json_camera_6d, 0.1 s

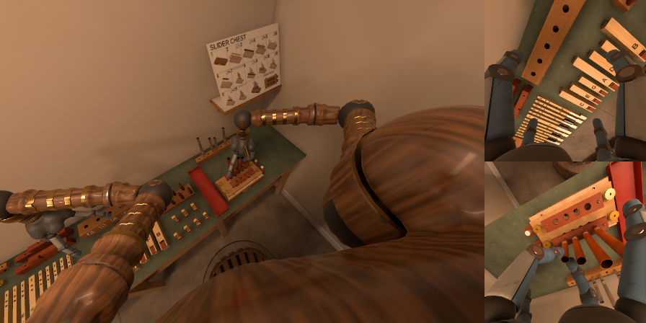R 2 -22 920, 0 55 83, -85 -44 29, 12, tips 0 -16 179, 133 0 167, 0 15 179, -132 0 168. L -703 281 696, 0 56 83, 91 -35 24, 195, tips 0 110 179, 110 0 179, 0 -110 179, -110 0 179. Base. Head -25 56. Camera 1716, 0 -55 -83
{"right": {"position": [0.002, -0.022, 0.920], "rotation": [-0.529, 0.706, -0.471, -0.849, -0.442, 0.290], "gripper": 0.012, "thumb": [0.000, -0.016, 0.179], "index": [0.133, 0.000, 0.167], "middle": [0.000, 0.015, 0.179], "ring": [-0.132, 0.000, 0.168]}, "left": {"position": [-0.703, 0.281, 0.696], "rotation": [-0.424, -0.753, 0.503, 0.906, -0.352, 0.236], "gripper": 0.195, "thumb": [0.000, 0.110, 0.179], "index": [0.110, 0.000, 0.179], "middle": [0.000, -0.110, 0.179], "ring": [-0.110, 0.000, 0.179]}, "base": [0.000, 0.000, 0.000], "head": [-0.438, 0.980]}

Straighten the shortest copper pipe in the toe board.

{"right": {"position": [0.002, -0.022, 0.920], "rotation": [-0.514, 0.713, -0.477, -0.858, -0.430, 0.282], "gripper": 0.000, "thumb": [0.000, -0.009, 0.174], "index": [0.125, 0.000, 0.172], "middle": [0.000, 0.004, 0.173], "ring": [-0.124, 0.000, 0.173]}, "left": {"position": [-0.703, 0.281, 0.696], "rotation": [-0.424, -0.753, 0.503, 0.906, -0.352, 0.236], "gripper": 0.195, "thumb": [0.000, 0.110, 0.179], "index": [0.110, 0.000, 0.179], "middle": [0.000, -0.110, 0.179], "ring": [-0.110, 0.000, 0.179]}, "base": [0.000, 0.000, 0.000], "head": [-0.435, 0.980]}
